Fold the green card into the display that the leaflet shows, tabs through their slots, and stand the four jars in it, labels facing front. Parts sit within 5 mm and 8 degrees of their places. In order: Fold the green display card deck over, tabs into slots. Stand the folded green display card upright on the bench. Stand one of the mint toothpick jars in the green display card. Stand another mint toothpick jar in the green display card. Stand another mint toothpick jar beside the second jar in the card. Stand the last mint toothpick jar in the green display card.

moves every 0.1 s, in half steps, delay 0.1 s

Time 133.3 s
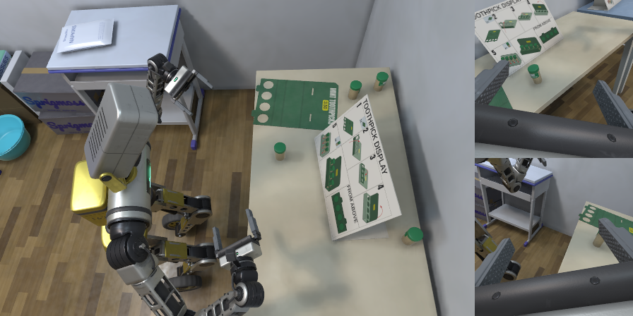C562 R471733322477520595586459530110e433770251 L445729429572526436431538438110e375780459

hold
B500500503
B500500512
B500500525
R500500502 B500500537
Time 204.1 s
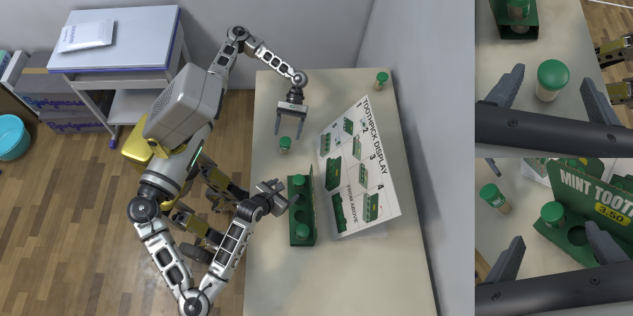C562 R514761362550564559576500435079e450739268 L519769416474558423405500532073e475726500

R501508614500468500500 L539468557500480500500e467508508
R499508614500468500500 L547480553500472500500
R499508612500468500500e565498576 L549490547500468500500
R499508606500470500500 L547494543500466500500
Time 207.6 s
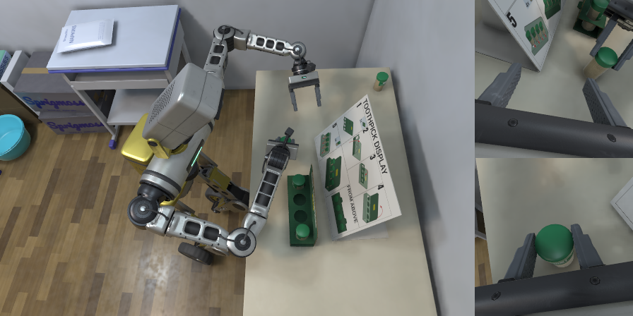C562 R518775413523564573595500470044e476745307 L540764439513558419401500484081e464726503

R487424455500546500500
R480438431500552500500
R476458408500552500500
R475478394500550500500
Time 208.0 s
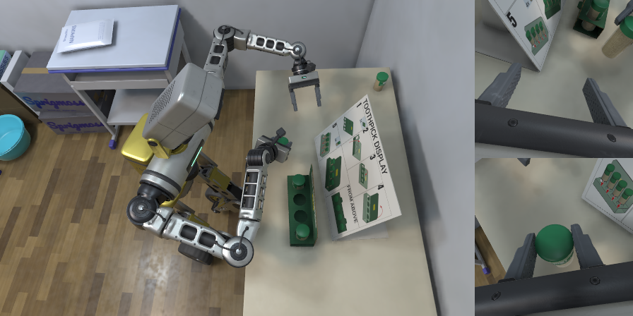C562 R514762399548564560579500438044e473739296 L540763439513557419401500484081e464726503

R477492388500548502500
R483498385500548502500
R495500383500548502500
R509502382500548502500
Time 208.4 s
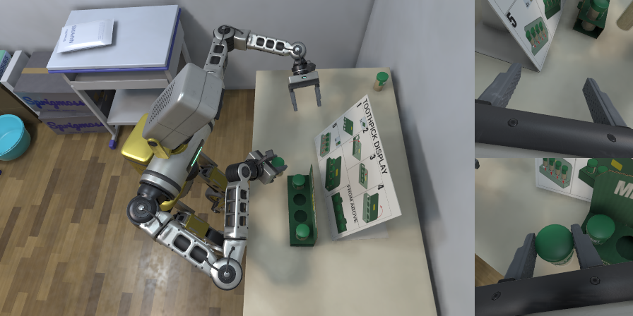C562 R511760372567564538549501413044e464740283 L540763439513557419401500484081e464726503

R525502383498548502500e463494456
R539502386498548502500e468490464
R553504393498548500500e478492475
R558508401500544500500e483502485
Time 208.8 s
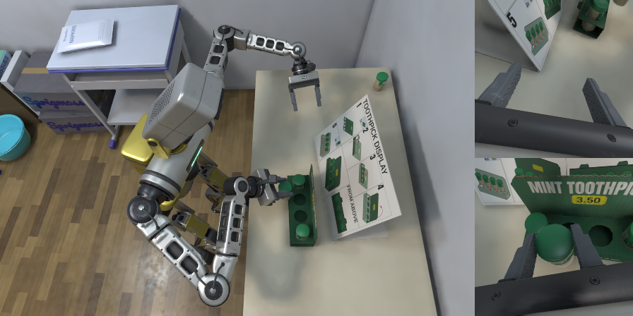C562 R518760351575564515520500402044e457739274 L540763439513558419401500484081e464726503

R557516421500540500500e494508496
R550524445500532500500
R530518474498518500500
hold
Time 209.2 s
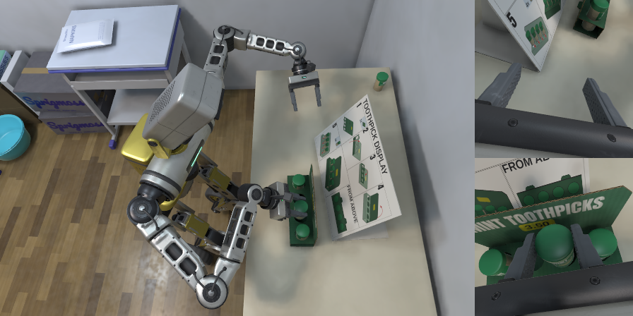C562 R529764338577564498497500400044e457741275 L540764439513558419401500484081e464726503

R498500500500502500500
hold
hold
R502510502500498500500
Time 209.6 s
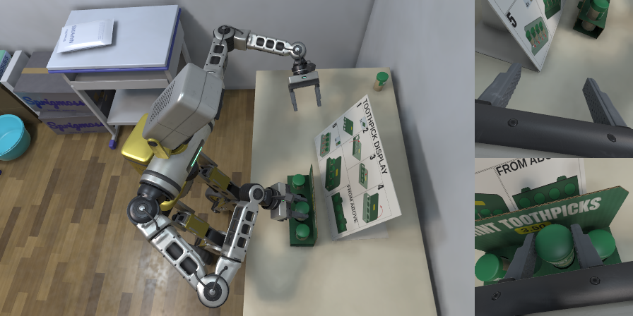C562 R528764338577564497496500400044e457741275 L540763439513558419401500484081e464726503

R502520502
R502526500
R500530500
R500538500
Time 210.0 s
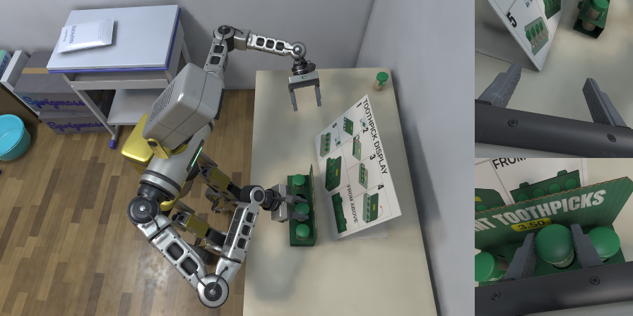C562 R529770339577564497497500400044e457744275 L540763439513558419401500484081e464726503

R500544500
R500538500
R500524500
R500512500
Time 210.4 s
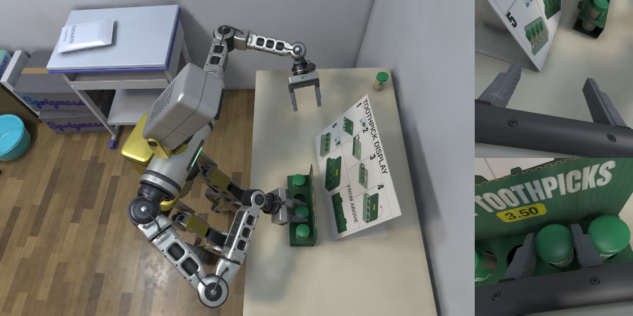C562 R529777339577564497497500400044e455748275 L540763439513558419401500484081e464726503

hold
hold
R500500500500500502510 L539500518500480500500
R500500500500500502507 L578502541500458500500
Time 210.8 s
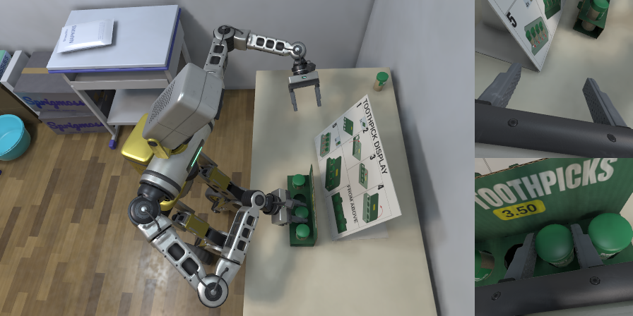C562 R529777338576564497497500400051e455748276 L543763440517558420402500479081e464726503

R500500500 L597502552500448500500e510502497
R498496500 L599502554500444500500e514504497
R488482499 L601502556500442498500
R478464501 L601504558500442498500
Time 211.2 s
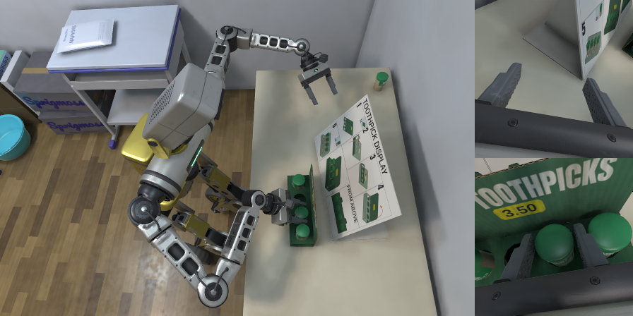C562 R528776338576565497497500400051e455748275 L564764452547557433418500442081e468726502

R472454502e501474490 L599502558500442500500
R470452502e501470488 L598502560500442500500
R467450510500496500500 L596502562502442498500
R469454522500490500500 L596502562502442500500
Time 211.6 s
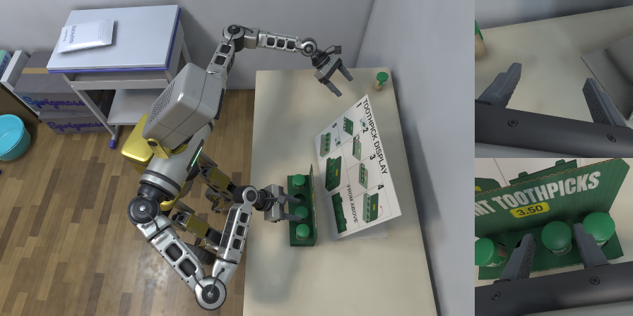C562 R521765339576564498498500400051e455742273 L585765465570558458449500414081e476725500

R473468546500482500500 L596502562500442500500
R478484569500474500500 L594502562500442498500
R483494571500472500500 L588502560500444498500
R486496559500476500500 L577500555500450500500
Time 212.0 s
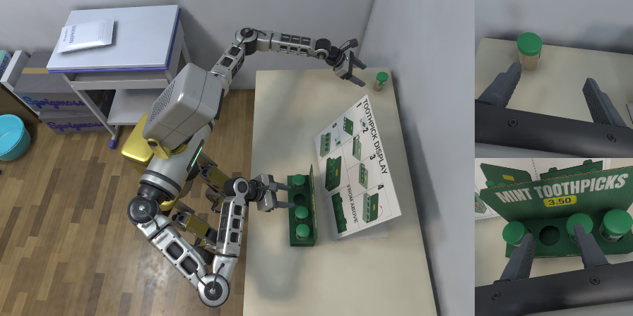C562 R516761352576564511515500401051e459741277 L605765478581557490488499401081e489726493

R492498534500486500500 L546500533502468500500
L517498513
hold
hold
